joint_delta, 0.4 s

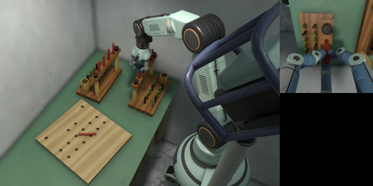R joints 30 20 102 3 53 -3, 414 -236 273, 0 0 -100, 88 -48 -1, 6, tips 0 -10 146, 10 6 146, -10 5 146. Torso joints 308. Camera 98 601 1207, 21 -58 -78, -90 -42 7

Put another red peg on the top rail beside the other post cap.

R498503516498474503496t500515491i480489487m520489486
